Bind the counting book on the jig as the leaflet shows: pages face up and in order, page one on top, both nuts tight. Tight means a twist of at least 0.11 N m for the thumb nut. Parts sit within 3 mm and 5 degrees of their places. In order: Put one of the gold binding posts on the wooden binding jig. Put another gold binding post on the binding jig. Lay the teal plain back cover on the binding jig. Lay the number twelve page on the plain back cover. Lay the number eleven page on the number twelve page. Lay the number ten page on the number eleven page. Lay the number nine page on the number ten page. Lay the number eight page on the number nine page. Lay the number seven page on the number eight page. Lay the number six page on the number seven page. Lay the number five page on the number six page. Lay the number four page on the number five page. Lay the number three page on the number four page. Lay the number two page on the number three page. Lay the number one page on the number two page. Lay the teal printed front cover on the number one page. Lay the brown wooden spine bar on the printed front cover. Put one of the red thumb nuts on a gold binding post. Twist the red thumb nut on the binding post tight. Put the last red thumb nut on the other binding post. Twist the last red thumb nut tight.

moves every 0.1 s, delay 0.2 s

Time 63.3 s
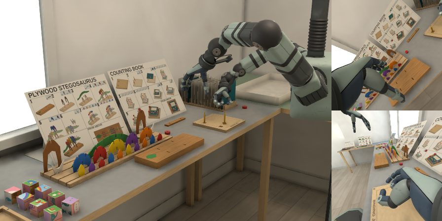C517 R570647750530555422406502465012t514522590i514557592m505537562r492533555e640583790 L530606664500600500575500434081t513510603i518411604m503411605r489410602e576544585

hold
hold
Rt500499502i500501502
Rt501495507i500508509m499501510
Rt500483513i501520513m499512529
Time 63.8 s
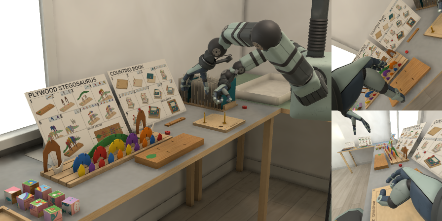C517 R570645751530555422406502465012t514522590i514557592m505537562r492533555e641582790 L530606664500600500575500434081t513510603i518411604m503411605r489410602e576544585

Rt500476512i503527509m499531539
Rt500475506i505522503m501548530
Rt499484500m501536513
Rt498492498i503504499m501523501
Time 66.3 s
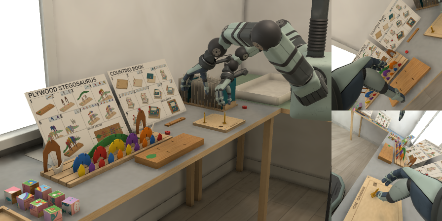C517 R571645750518595473420498440024t513520605i520556605m505558606r492533555e641562784 L530606664500600500575500434081t513510603i518411604m503411605r489410602e576544585

R502506495512494509500t500503499i500499499m500498499
R501505496509496508500t500499500i500501500m501500500r500500501
R501504497506497506500
R501502499504498503500m500501501
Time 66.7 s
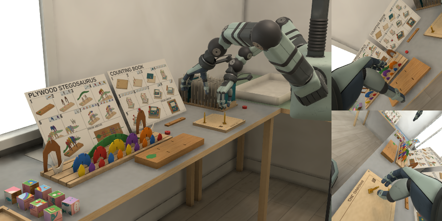C517 R571648749505600494425500433018t513524604i520554605m505555605r492534555e642560783 L530606664500600500575500434081t513510603i518411604m503411605r489410602e576544585

R501500499
R501499499500500500500
hold
R500501499
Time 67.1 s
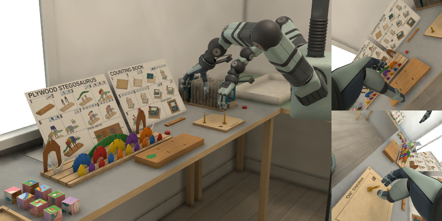C517 R571649748500600500427500431020t513523604i520555605m505556606r492534556e642559782 L530606664500600500575500434081t513510603i518411604m503411605r489410602e576544585

R499507497
R498514495
R498519496
R500520498
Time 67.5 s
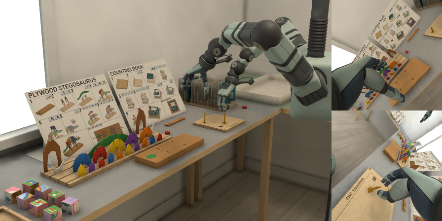C517 R571651748500600500427500431020t513523604i520555605m505556606r492534556e641560783 L530606664500600500575500434081t513510603i518411604m503411605r489410602e576544585

R501518499
R501515499
R501509499499500501500
hold
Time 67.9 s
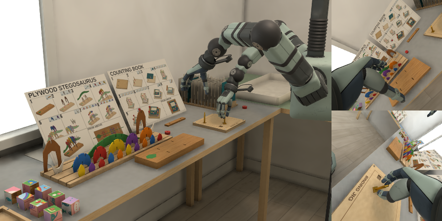C517 R570660747500600500427500431020t513523604i520555605m505556606r492534556e636564783 L530606664500600500575500434081t513510603i518411604m503411605r489410602e576544585

hold
hold
R501503499501500500500t500503500i500497500m500495499
R500506499t500504500i500495500m500494499
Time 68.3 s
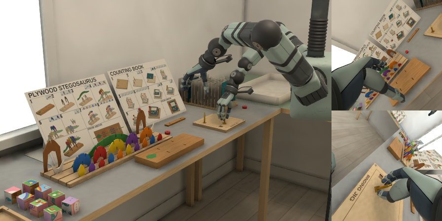C517 R570661747500600499427499431020t513523604i520555605m505556606r492534556e635565784 L530606664500600500575500434081t513510603i518411604m503411605r489410602e576544585

R500506499i500495500m500494500
R501504500t500503500i500495500m500495500
R501502500t500503500i500495500m500495500
R501501500t500503500i500495500m500495500
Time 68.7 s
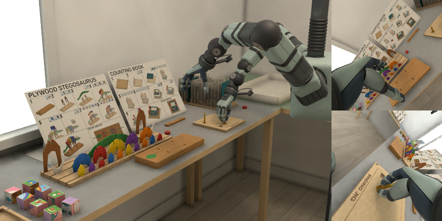C517 R570664747500600500427500431011t513527604i520551605m505550605r492534556e633566784 L530606664500600500575500434081t513510603i518411604m503411605r489410602e576544585

Rt500504500i500494500m500495500
R501500499i500495500m500496500
R501501499t500504500
R501502499t500501499m500499499r500500499
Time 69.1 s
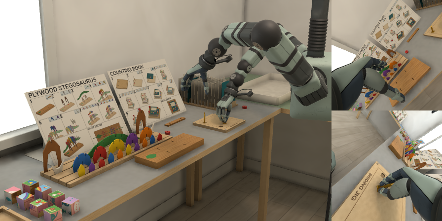C517 R570664747500600500427500431002t513530604i520545606m505545605r492534556e633567784 L530606664500600500575500434081t513510603i518411604m503411605r489410602e576544585

Rr500500498
Ri499499499
Rt500502500i499498499m500499500
R501500500r500500499
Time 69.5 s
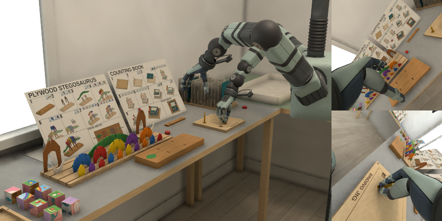C517 R570665747500600500427500431000t513531604i520543606m505543605r492534555e632567784 L530606664500600500575500434081t513510603i518411604m503411605r489410602e576544585

hold
hold
hold
R501500500
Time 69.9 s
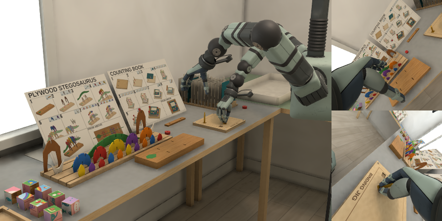C517 R570665747500600500427500431000t513531605i520543606m505543605r492534553e632567784 L530606664500600500575500434081t513510603i518411604m503411605r489410602e576544585

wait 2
R501489499
R501479498501498499500
R499480495503492499500
R497486492505486499500
R496491491506484498500
